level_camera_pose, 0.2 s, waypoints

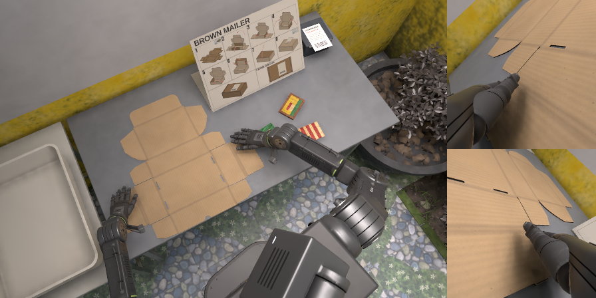R 106 1281 484, -1 100 -6, -90 1 43, 26, tips 47 87 62, 22 120 82, 4 131 83, -15 122 82, -34 104 70. L -331 1280 247, 5 100 0, 19 -1 -98, 26, tips 46 -87 62, 22 -121 81, 4 -131 83, -15 -122 82, -34 -104 70. Base. Camera 2050, 0 93 36, 100 0 0
R526820371499600494410501543026t500500500i500500500m500500500r500500500l500500500 L417820312505600500519499402026t500500500i500500500m500500500r500500500l500500500 B500500500

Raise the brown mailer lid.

R531821366500600494409503542024t501500500i501500498m501497504r500499500l500500501 L421820307506600499519498402025t501500500i500499498m500502503r500501500l500500501
